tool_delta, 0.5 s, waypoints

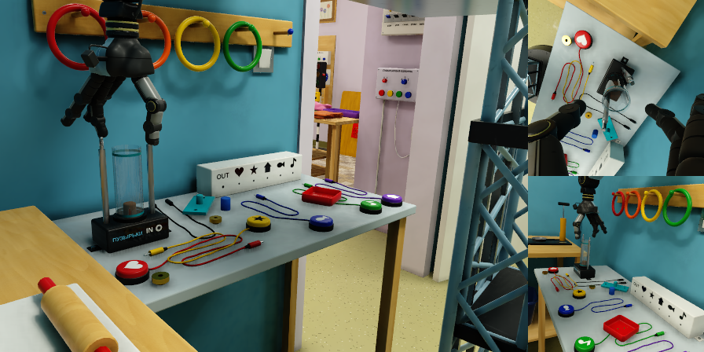R -270 137 863, -2 100 2, -92 -3 40, 99, tips 0 -62 176, 30 123 158, 0 60 178, -30 124 157. Camera 370, 1 25 97, 100 -3 0

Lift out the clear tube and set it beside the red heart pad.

R498502530500500500477t500513500i500502498m500488500r500500500
